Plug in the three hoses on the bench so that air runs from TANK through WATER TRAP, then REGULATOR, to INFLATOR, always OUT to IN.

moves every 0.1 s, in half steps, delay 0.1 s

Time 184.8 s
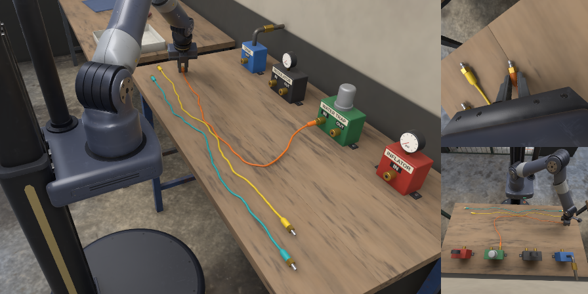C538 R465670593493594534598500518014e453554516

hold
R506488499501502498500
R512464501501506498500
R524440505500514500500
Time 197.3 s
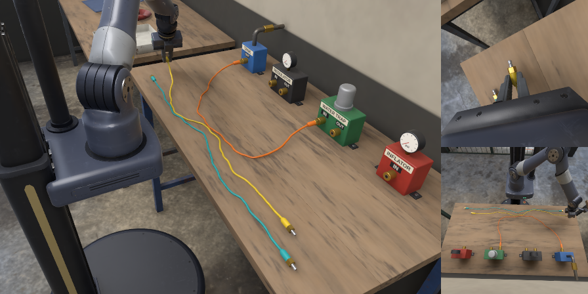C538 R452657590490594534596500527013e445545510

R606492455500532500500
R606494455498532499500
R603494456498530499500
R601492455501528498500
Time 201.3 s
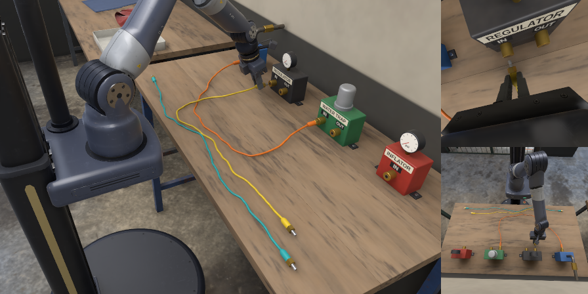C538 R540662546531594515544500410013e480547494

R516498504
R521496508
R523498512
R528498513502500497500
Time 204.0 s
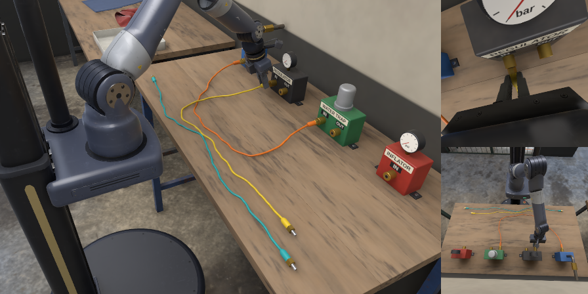C538 R545662549531594516544500410018e483550495

R498498499
R498498499500500500509
R491484496
R479460488500500500505
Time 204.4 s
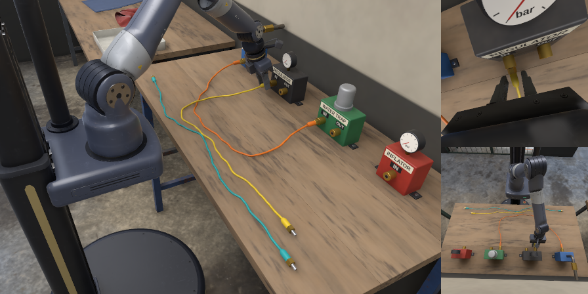C538 R545662549531594515544500410035e483550495

R470444473500508500500
R468446455500520500500
R474456437500530500500
R480472422502536501500
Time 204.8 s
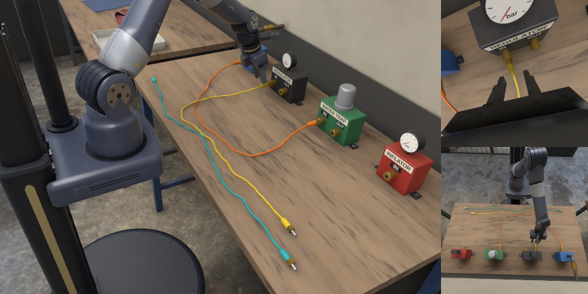C538 R540652544532594513538500408040e476542490

R488486407502536501500
R495494398500534500500
R501498390500530500500
R503500389500528500500
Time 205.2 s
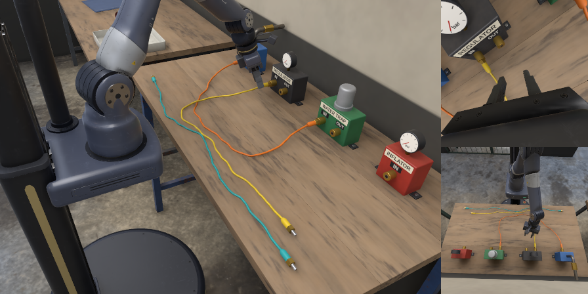C538 R537648524534594505513501401040e472534481

R504504385499528502500
R506504389497528500500
R505504390498528499500
R505502387500528500500
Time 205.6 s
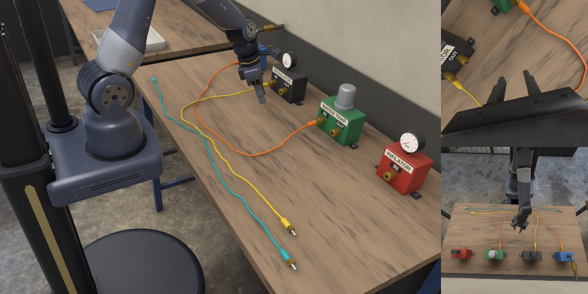C538 R538649501534594498492501400040e471530471

R503502389500526500500
R505504390498526499500
R505504387498528499500
R505504387499528502500
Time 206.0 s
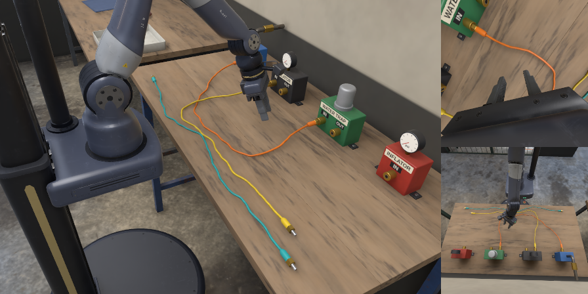C538 R539650477533594491472501404040e472528462

R505502387500528500500
R506502389498526499500
R505504390498526499500
R505504390500528500500
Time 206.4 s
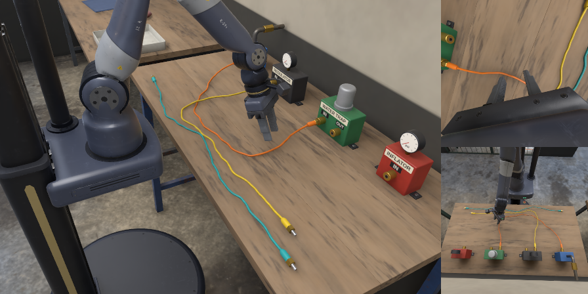C538 R540651453531594484453501412040e473528453

R505504387500528500500
R505502387497528500500
R503502389497528500500
R503504389500526500500
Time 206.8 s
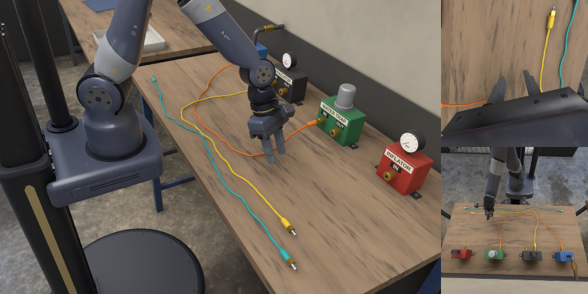C538 R541652429527594479436501423040e476529444

R505508390500528500500
R504514392498530499500
R504520402497530500500
R504526416499530502500
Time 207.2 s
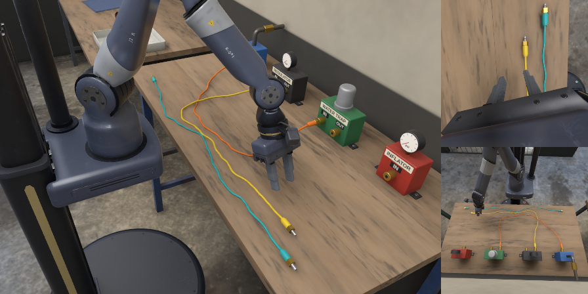C538 R542654406522594474421501438040e480532434

R503526441500524500500
R501522461498516499500
R500512480498510499500
R499504494
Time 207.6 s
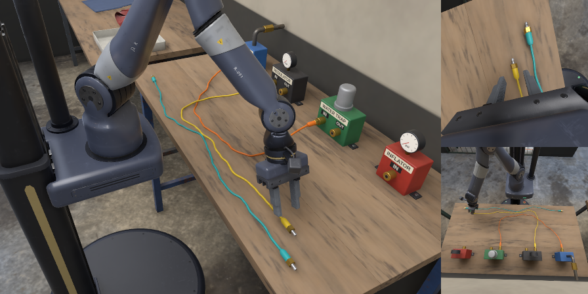C538 R543659392516594470412500453040e485537427

hold
hold
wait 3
R500500503
hold
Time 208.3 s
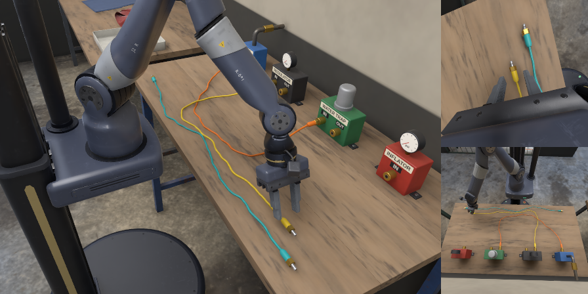C538 R543660391516594469411500455040e486537427

hold
R500502500500500500497
R500516500500498500500
R500530500500496500495
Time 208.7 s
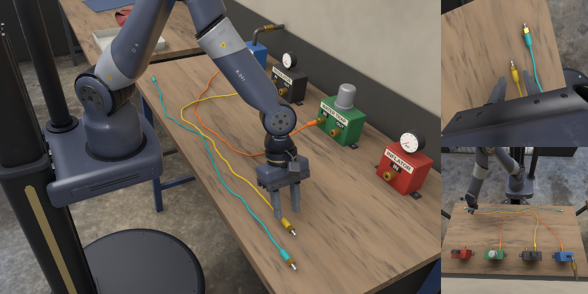C538 R543661391516594469411500455037e486538427

R500536500500496500500
R500536500500496500500
R500526500
R500518500500498500500
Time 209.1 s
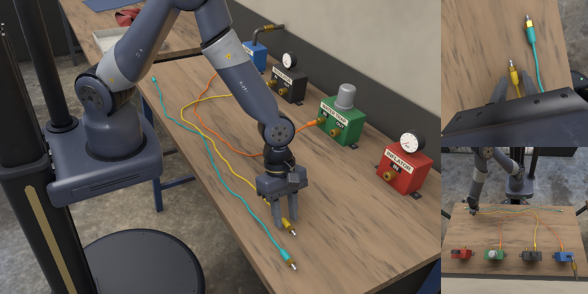C538 R543668391517594470412500452034e490542425

hold
hold
R497504500500500500467
hold
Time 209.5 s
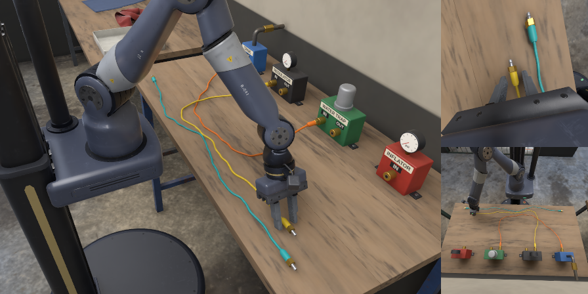C538 R543669391517594470413500452034e492543425

hold
R503504502
hold
hold
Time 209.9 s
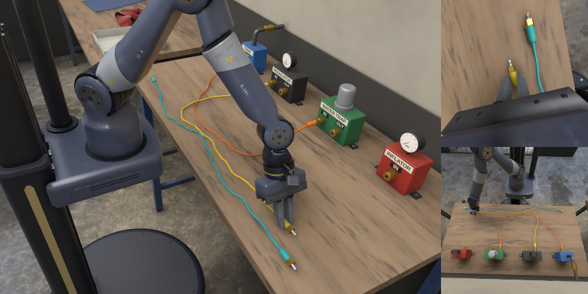C538 R543669391517594469413500452013e492543425

R500500503
R503480507500494500500
R506454512500486500500
R515436528500476500500
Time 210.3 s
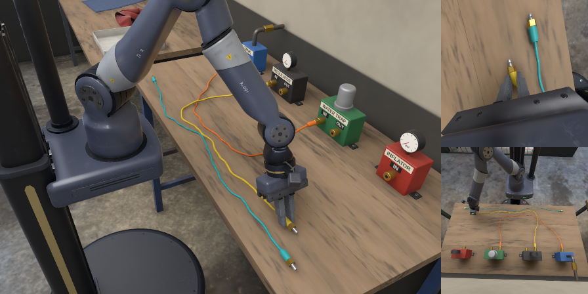C538 R544667392517594470414500449013e491542425

R521438542500470500500
R531458557500466500500
R536480563500464500500
R541492566500464500500
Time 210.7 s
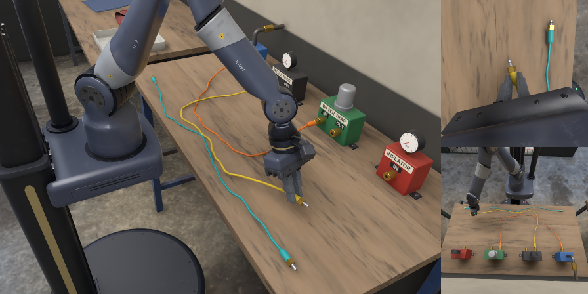C538 R549656402524594475428500431013e484536431

R541494566500464500500
R541496566500464500500
R539496565503464500500
R541494566503464500500
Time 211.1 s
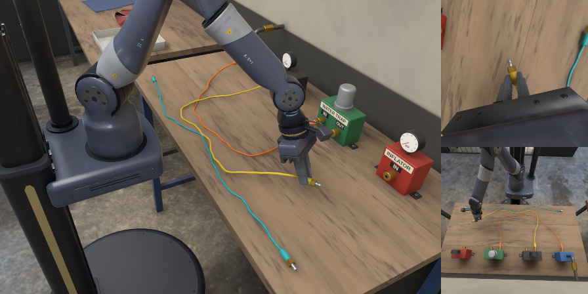C538 R558655416529594482449499414013e486536436

R541494566500464500500
R538496567498464499500
R538496567500464500500
R538494567500464500500
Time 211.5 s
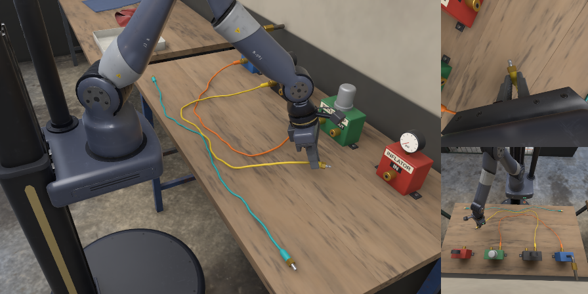C538 R567654431533594490474499403013e489538441

R535496567501464498500
R530500571501464498500
R525504572500464500500
R517506566500468500500
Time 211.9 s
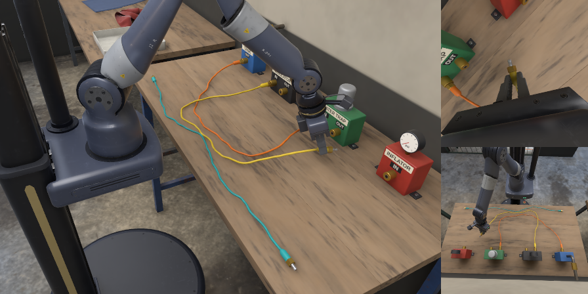C538 R575654446535594500501500400013e493540445

R510510559500474500500
R504508542502480501500
R500504527502486501500
R499502514
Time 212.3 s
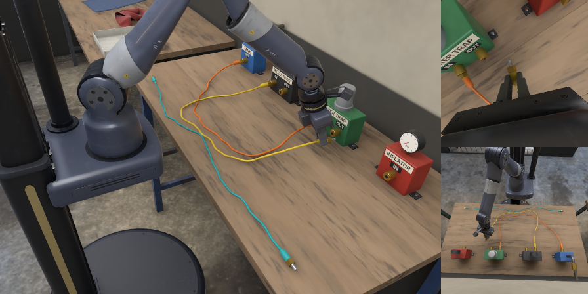C538 R577656457533594506519500402013e496543450

hold
hold
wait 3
R497498498
hold
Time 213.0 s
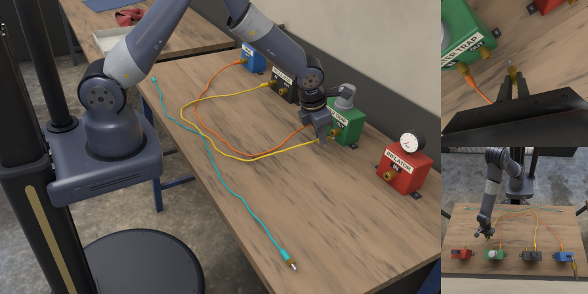C538 R577657458533594507521500402013e496543450

hold
R498498499
hold
R497498500501498498500
R497500508500494497500
R497504515498488499500
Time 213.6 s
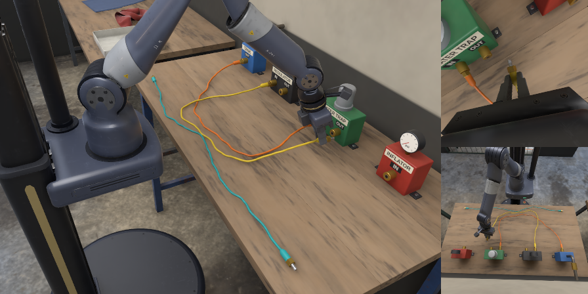C538 R576657458534594508522500402013e496543450

R495508524500480500500
R495508528500476500500
R496508529500476500500
R500510527500478500500
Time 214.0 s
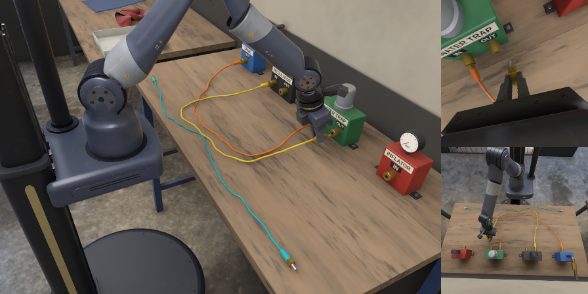C538 R576658464532594512536500407013e497544451

R506512522501486498500
R513514517500492500500
R513508512
R513502507
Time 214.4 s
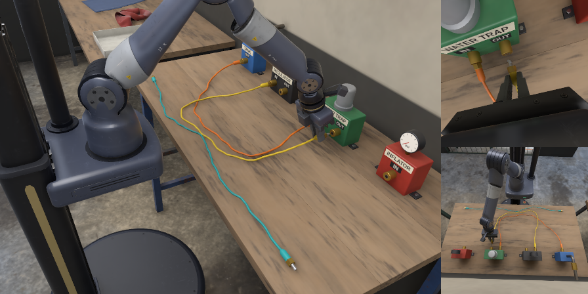C538 R578661468531594515545500411013e499547453

R509500504
R511498505501500498500
R513498507
R515498506
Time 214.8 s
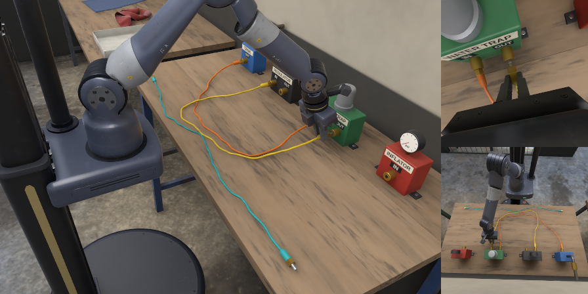C538 R581662469531594515545500411013e501548454

R519498508
R522498511
R525498513501500496500
R531498515502500494500
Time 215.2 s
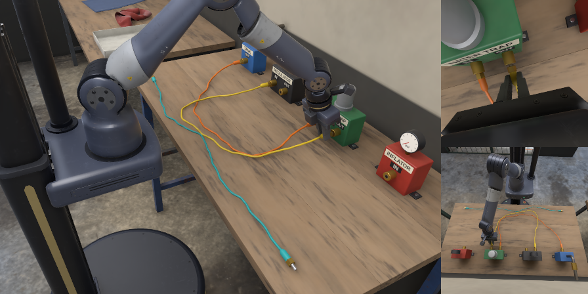C538 R582661470530594515545500411013e502550454

R534498517503500492500
R536496518
R534496517
R531496515
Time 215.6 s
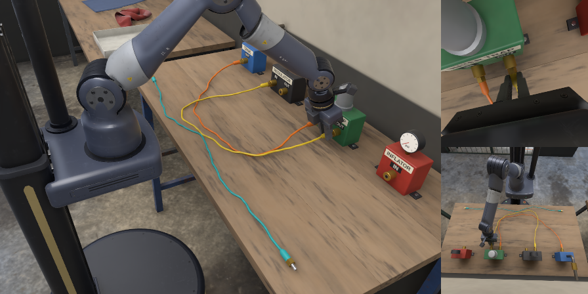C538 R584662471529594515545500411013e504552455

R517496507
R502496501502500494500
R496496499
R492496497
